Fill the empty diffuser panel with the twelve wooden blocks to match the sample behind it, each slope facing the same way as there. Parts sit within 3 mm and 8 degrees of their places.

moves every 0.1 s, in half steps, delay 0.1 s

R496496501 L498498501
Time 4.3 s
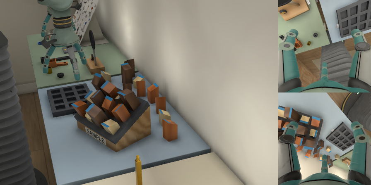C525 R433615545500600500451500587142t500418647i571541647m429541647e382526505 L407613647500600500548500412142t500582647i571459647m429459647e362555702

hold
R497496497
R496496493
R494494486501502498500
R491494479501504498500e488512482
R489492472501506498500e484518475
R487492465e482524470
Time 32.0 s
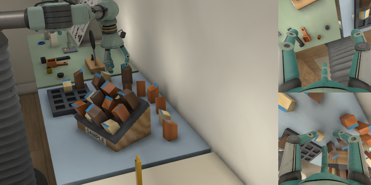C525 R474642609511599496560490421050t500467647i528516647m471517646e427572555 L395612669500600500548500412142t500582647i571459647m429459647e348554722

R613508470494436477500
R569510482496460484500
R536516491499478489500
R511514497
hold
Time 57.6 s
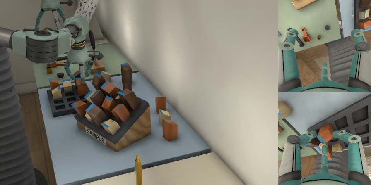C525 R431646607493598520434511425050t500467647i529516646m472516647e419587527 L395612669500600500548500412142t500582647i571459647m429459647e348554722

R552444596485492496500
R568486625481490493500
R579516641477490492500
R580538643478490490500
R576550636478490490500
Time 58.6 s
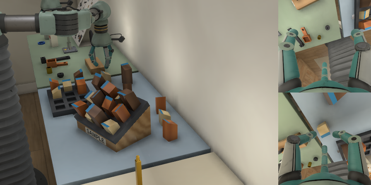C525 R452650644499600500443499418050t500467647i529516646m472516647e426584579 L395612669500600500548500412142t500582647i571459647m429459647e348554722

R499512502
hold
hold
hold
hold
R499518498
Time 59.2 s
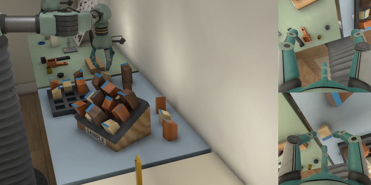C525 R453652645500600500443500418050t500467647i529516646m472516647e426585580 L395612669500600500548500412142t500582647i571459647m429459647e348554722

R499540498
R499554498
R498556499t500504500i497498500m504498500
R498544499t500505500i496498500
R498532499t500505500m504498500
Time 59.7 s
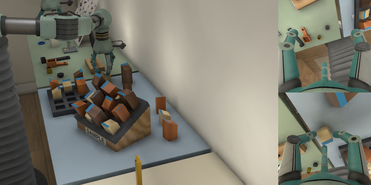C525 R453659644500600500443500418049t500467647i528516646m472516647e426589580 L395612669500600500548500412142t500582647i571459647m429459647e348554722

Rt500505500i496498500m504498500
R496508499t500501500i499499500m501499500
Rt500503499i497498499m505497498
Rt500505498i495497498m507495497
hold
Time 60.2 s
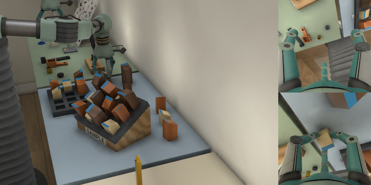C525 R453663644500600500443500418040t500472647i524514646m476515647e425591581 L395612669500600500548500412142t500582647i571459647m429459647e348554722

Rt500506498i495497499m507495498
R498492499
R498472499m506494498
R497446497i497499499m505495498
R493408490t500504499i498499499m504495498
R484380477498502499500
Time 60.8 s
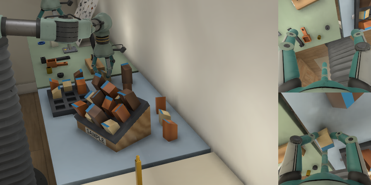C525 R453660644500600500443500418037t500473646i522513646m477514647e426588580 L395612669500600500548500412142t500582647i571459647m429459647e348554722

R466372445496504501500
R446382412493504502500
R428404380491506504500
R419424361490506506500t500506498i497498499m505495498
R411444350488506507500i496498499m506494498
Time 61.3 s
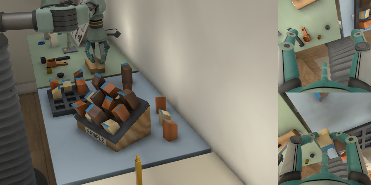C525 R446639631500600497441497419038t500472647i522513646m476514647e428575562 L395612669500600500548500412142t500582647i571459647m429459647e348554722

R409460345488508507500i496498498
R407480345488508507500t500506498
R405498342488508507500m506494497
R407518345488508507500
R408534347488506507500
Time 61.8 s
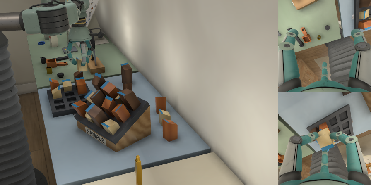C525 R430634602496599490437490423037t500472646i522513645m476514647e423572536 L395612669500600500548500412142t500582647i571459647m429459647e348554722

R412554355488506507500
R417570366488506507500
R436576397
R455574431493504504500
R475566464
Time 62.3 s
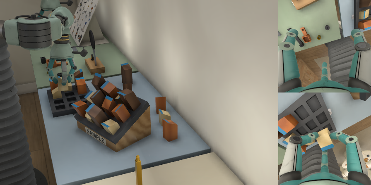C525 R415645577492598484435483426037t500472646i522513645m476514646e414578517 L395612669500600500548500412142t500582647i571459647m429459647e348554722

R487556486
R495542496
R498530499
hold
hold
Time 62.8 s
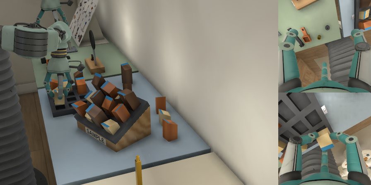C525 R414654574491598482435481427037t500472646i522513645m476514646e413582516 L395612669500600500548500412142t500582647i571459647m429459647e348554722

R496502501
hold
Ri498498499m506493497
R498496501
R498496501
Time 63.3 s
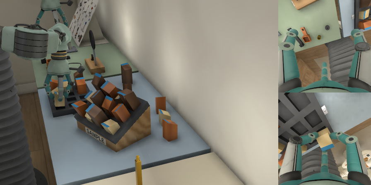C525 R414655574491598482435481427037t500472646i522512645m476514646e413582516 L395612669500600500548500412142t500582647i571459647m429459647e348554722

R497498503502498501500
R495500503504498501500
R495508503
R497514503
R500514506
R503510511502500499500
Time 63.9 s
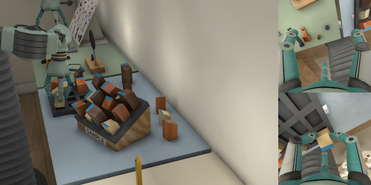C525 R413657574491598484435482426037t500472646i522512645m476514646e413583516 L395612669500600500548500412142t500582647i571459647m429459647e348554722

R502506509507500496500
R498506501514500494500
R493512490525500486500
R490520483532500482500t500505499i498499500m504494498
R490518485529500485500t500501500i499499500m502498500
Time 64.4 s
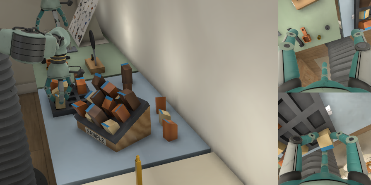C525 R413659575494599491435489425037t500473646i522513645m476514646e411584513 L395612669500600500548500412142t500582647i571459647m429459647e348554722

Rt500499500i501500500m499500500
Rt500498500i502501500m498501500
Rt500497500i503502500m497501500
Rt500496500i504502500m497502500
Ri502502500
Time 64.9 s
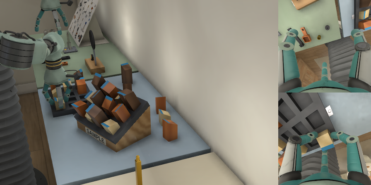C525 R413661574499600502435501424044t500469647i525514646m473515647e404585505 L395612669500600500548500412142t500582647i571459647m429459647e348554722

R496498499i502502501m498501500
Ri502502501
hold
Ri502501500
Rt500499500
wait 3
R498476501
R500450500
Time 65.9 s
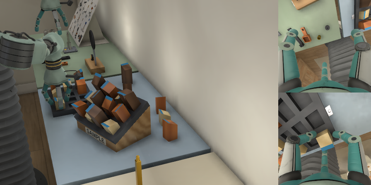C525 R413661573499600502435501424050t500466647i529517646m471516647e404585505 L395612669500600500548500412142t500582647i571459647m429459647e348554722

R506412502501498498500
R520388504501494498500
R554386507499484498500
R593400510498474499500
R627424513498466499500
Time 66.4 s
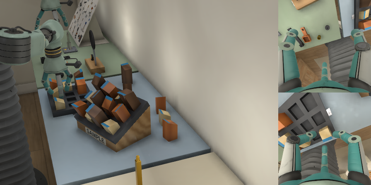C525 R417646574500600502438502422050t500466647i529517646m471516647e405579505 L395612669500600500548500412142t500582647i571459647m429459647e348554722

R649440515498462499500
R658452516498458499500
R662460517499458498500
R656474515499458498500
R644490514499462498500
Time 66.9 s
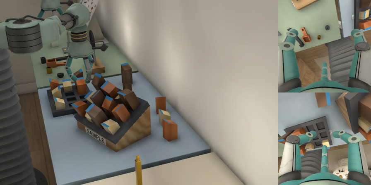C525 R442636577499600501456501410050t500466647i529517646m471516647e411575513 L395612669500600500548500412142t500582647i571459647m429459647e348554722

R609514510499470498500
R571532508499480498500
R534540503
R514536502
R502524501
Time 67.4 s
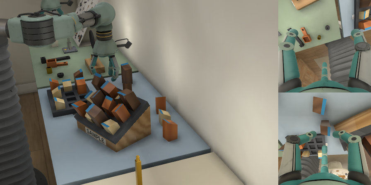C525 R462639579499600500474500404050t500466647i529517646m471516647e418575524 L395612669500600500548500412142t500582647i571459647m429459647e348554722

hold
hold
hold
hold
R498518499
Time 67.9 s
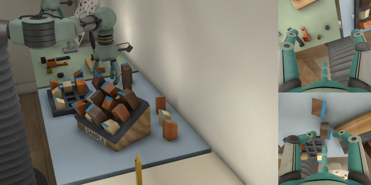C525 R463642579500600500474500403050t500466647i529517646m471516647e418577525 L395612669500600500548500412142t500582647i571459647m429459647e348554722

R498540499499498498500e506512510
R498556499e504524509
R498558499t500505500i497498500m504498500e504522509
R498546499i496498500m505497500
R496532501t500506500
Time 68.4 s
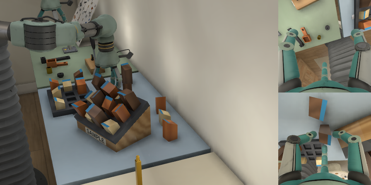C525 R463651579501600500475500403045t500470647i527515646m474515647e418580525 L395612669500600500548500412142t500582647i571459647m429459647e348554722

R496516501t500505500i496498500m504498500
Rt500501500i499499500m501500500
Rt500503498i496497498m505497498
Rt500505498i494496498m507496497
R498498499i494496498
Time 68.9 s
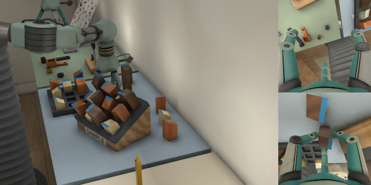C525 R463653579501600500475500403038t500472646i524515646m478513646e418581525 L395612669500600500548500412142t500582647i571459647m429459647e348554722

Rt500506498i494496498
R498494501
R493478504t500504499i496496499m502499500
R481458509502500499500
R448436523505498497500t500504499m503498499
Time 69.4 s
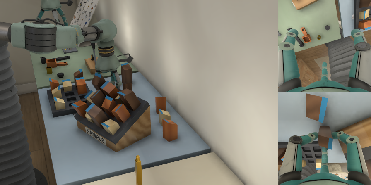C525 R463653579501600500475500403037t500473646i524515646m479512646e418581525 L395612669500600500548500412142t500582647i571459647m429459647e348554722

R412424538509498496500m502498499
R381422552512496493500m503498499
R363428559514496494500t500505499i495495498
R355432563515494492500m504498498
R351438564514494494500t500506498i494494497
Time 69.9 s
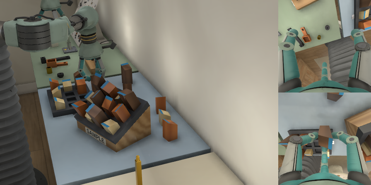C525 R443639588505600507477508403037t500473647i524515646m479512646e414576518 L395612669500600500548500412142t500582647i571459647m429459647e348554722

R353442564514494494500
R356452561514496494500
R380482549514496496500
R411516537
R446546522506498500500
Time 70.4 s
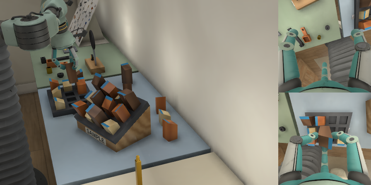C525 R421632597509598515481517403036t500473646i524514646m479512646e414575518 L395612669500600500548500412142t500582647i571459647m429459647e348554722

R471558513
R488558507
R493552502
R496542501
R496530501
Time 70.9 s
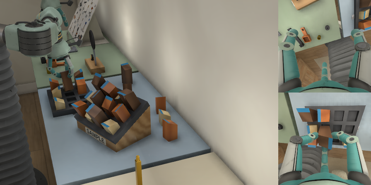C525 R416643599509598517481519404036t500473646i524514646m479512646e415582520 L395612669500600500548500412142t500582647i571459647m429459647e348554722

R498516501
hold
hold
Ri494493497m503498499
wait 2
R496500501502500494500
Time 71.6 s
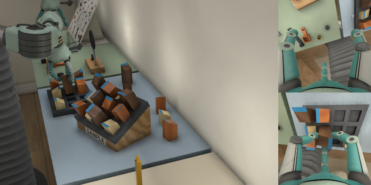C525 R416645599509598517481519404036t500473646i524514646m479512646e415583520 L395612669500600500548500412142t500582647i571459647m429459647e348554722

R493502502502500492500
R493510502
R494516500
R493516496m502498500
R493510490
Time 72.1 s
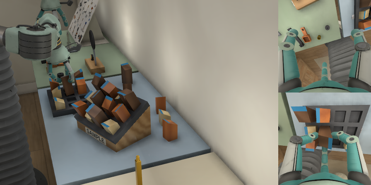C525 R416648600512598518482520404036t500473647i524514646m479512646e415584519 L395612669500600500548500412142t500582647i571459647m429459647e348554722

R493506494495502503500
R499504504488500505500
R507512519476500512500
R514518531467500515500t500504499i496495498m502499499
R513516529471500515500t500502500i499498500m501500500
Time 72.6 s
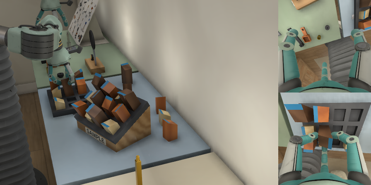C525 R416650600507599510481511402037t500473647i524514646m479512646e418585525 L395612669500600500548500412142t500582647i571459647m429459647e348554722

Rt500499500i501500500m499501500
R500502508491500504500t500498500i502501500m498501500
Rt500497500i503502500m496502500
R496498501t500496500i504502500m496502500
Rt500496500i504502500m494504500
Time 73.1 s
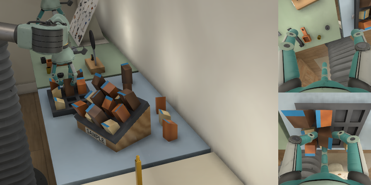C525 R417652602503600501481502402042t500470647i527515646m477513646e421584532 L395612669500600500548500412142t500582647i571459647m429459647e348554722

Ri502501500
hold
hold
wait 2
R498478499
R498458499
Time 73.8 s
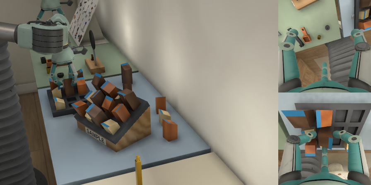C525 R417652602503600501481502402051t500466647i529517646m471517646e421584533 L395612669500600500548500412142t500582647i571459647m429459647e348554722

R498426501
R498408501
R498412501
R496430501
R496456499
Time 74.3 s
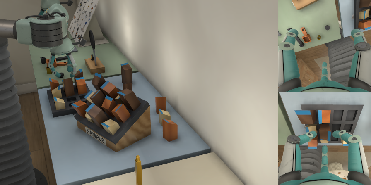C525 R417639602504600501481502402051t500466647i529517646m471517646e421577532 L395612669500600500548500412142t500582647i571459647m429459647e348554722

hold
hold
hold
R498496501
hold
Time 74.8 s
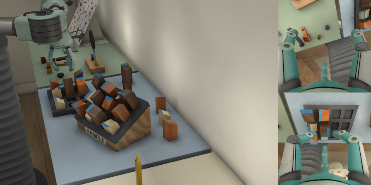C525 R417635602503600501481502402051t500466647i529517646m471517646e421575532 L395612669500600500548500412142t500582647i571459647m429459647e348554722

B500499501
B498493506
B494482517
B489468530
B486456541
B483447549
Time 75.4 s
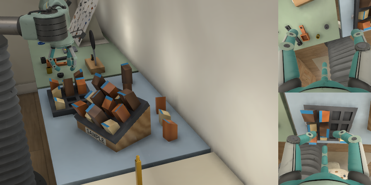C525 R418635601503600501486501401051t500466647i529517646m471517646e426575531 L392613667500600499553500415142t500582647i571459647m429459647e344554717

B481441555
B481438558
B482439557
B483444552
B485452544
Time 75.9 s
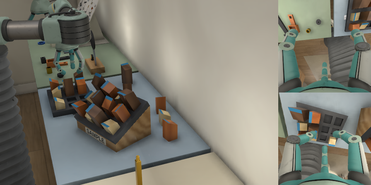C525 R426635592503600502505502400051t500466647i529517646m471517646e445575526 L388612652500600500568500427142t500582647i571459647m429459647e331554694

B488463534
B493477522
B497490510
hold
hold
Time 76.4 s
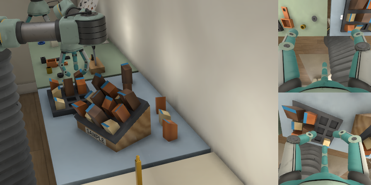C525 R430635590503600502514502401051t500466647i529517646m471517646e457575526 L387612646500600500574500433142t500582647i571459647m429459647e325554681

hold
hold
hold
hold
hold
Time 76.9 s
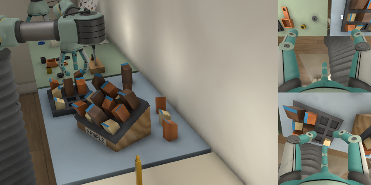C525 R430635590503600502514502401051t500466647i529517646m471517646e457575525 L387612646500600500574500433142t500582647i571459647m429459647e325554680

hold
hold
hold
hold
R516490488500514500500
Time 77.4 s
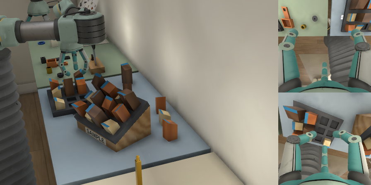C525 R430635590503600502514502401051t500466647i529517646m471517646e457575525 L387612646500600500574500433142t500582647i571459647m429459647e325554680

R538484475500532500500
R578482453500562500500
R610484434499588502500
R636488418499608502500
R648490411499616502500
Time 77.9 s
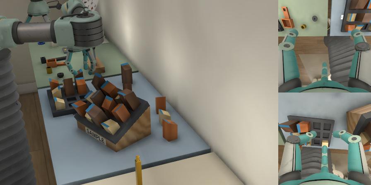C525 R441633584503600501483502401051t500466647i529517646m471517646e456575517 L387612646500600500574500433142t500582647i571459647m429459647e325554680

R653494408499620502500
R653498408500620500500
R653504408500622500500
R653508408500620500500
R653514406500620500500
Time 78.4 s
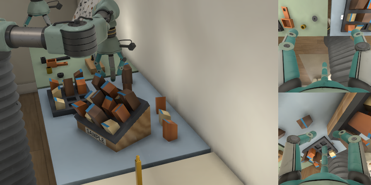C525 R470633568501600500419501441051t500466647i529517646m471517646e452576500 L387612646500600500574500433142t500582647i571459647m429459647e325554680

R651518406500620500500
R651524408500620500500
R648530409500618500500
R641546413501612498500
R628558422501602498500
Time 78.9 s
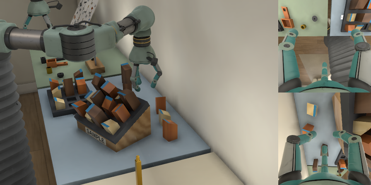C525 R502638549499600500402499522051t500466647i529517646m471517646e452579500 L387612646500600500574500433142t500582647i571459647m429459647e325554681

R594568441499578498500
R560568463499550498500
R528558483
R510544494
R501526498501504498500
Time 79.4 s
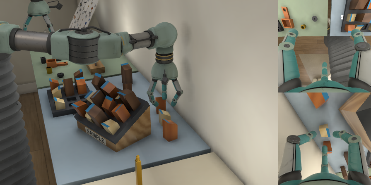C525 R515650542499600500416499554051t500466647i529517646m471517646e454585507 L387612646500600500574500433142t500582647i571459647m429459647e325554681

hold
hold
hold
hold
R498518501
R497538503501500498500
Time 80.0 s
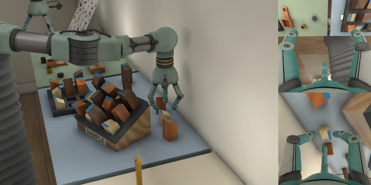C525 R515652541500600500417500555051t500466647i529517646m471517646e454586507 L387612646500600500574500433142t500582647i571459647m429459647e325554681

R497554503
R498554501t500505500i497498500m503498500
R498544501t500506500i496498500m504498500
R496530501t500506500i496498500m504498500
Rt500505500i496498500m504498500
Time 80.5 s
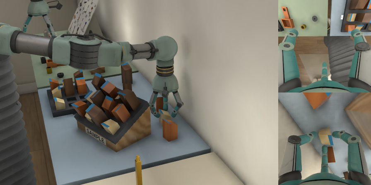C525 R516662542500600500417500555044t500471647i527515646m474515646e454590509 L387612646500600500574500433142t500582647i571459647m429459647e325554681

R496506499i496498500m504498500
Rt500503499i498498499m502498499
Rt500506497i494496497m506496497
hold
Ri494496498m506496498
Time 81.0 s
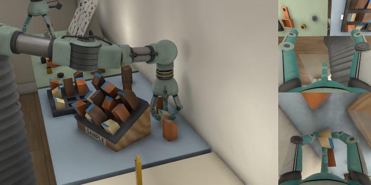C525 R516663542500600500417500555040t500473647i525515646m476515646e453591509 L387612646500600500574500433142t500582647i571459647m429459647e325554681

R496492499
R496470499
R496442501
R493404504500496500500
R484378514501490498500
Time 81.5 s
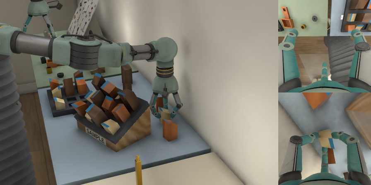C525 R516658542500600500416500555039t500473646i524515646m476514646e454588508 L387612646500600500574500433142t500582647i571459647m429459647e325554681

R457376542502470499500
R425390572505450497500
R398418604507430498500
R381442620509418496500
R368462627509410498500
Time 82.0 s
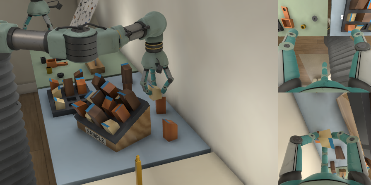C525 R505640553502600503405501532039t500473646i524515646m476514646e453581503 L387612646500600500574500433142t500582647i571459647m429459647e325554681

R360474627511406499500e506494516
R351482622512404501500e508492523
R343490614512402503500e508498529
R336496601511402505500
R331502591510402507500
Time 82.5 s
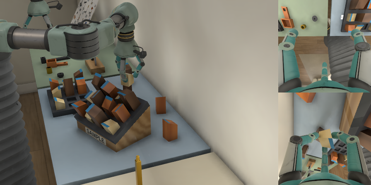C525 R476636577497599510406501466039t500473646i524515646m476514646e454579505 L387612646500600500574500433142t500582647i571459647m429459647e325554680

R325510581510404507500
R325518573509406507500
R332534565508412508500
R349550557506420508500
R386562543504440507500
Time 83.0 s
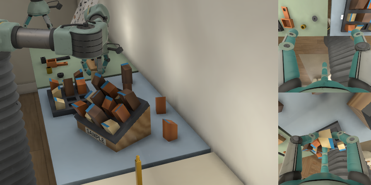C525 R447640590488599511437500422039t500473646i524515646m476514646e455582512 L387612646500600500574500433142t500582647i571459647m429459647e325554680

R424568526503462505500
R461564512
R482556503501492502500
R491542502
R496530501t500505499i495495498m505495498
